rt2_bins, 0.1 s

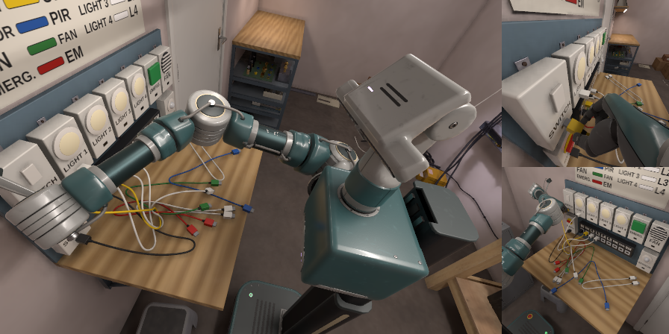R 650 67 250, 57 0 -82, -1 -100 0, 9, tips 21 29 124, 18 60 125, 6 45 62, -10 43 56, -22 42 51. Base. Camera 253 312 738, 3 -71 -71, -97 -19 15

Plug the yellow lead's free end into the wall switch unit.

0 128 128 128 128 128 128 255 128 128 128 128 128 128 128 128 128 128 128 128 128 128 128 128 128 128
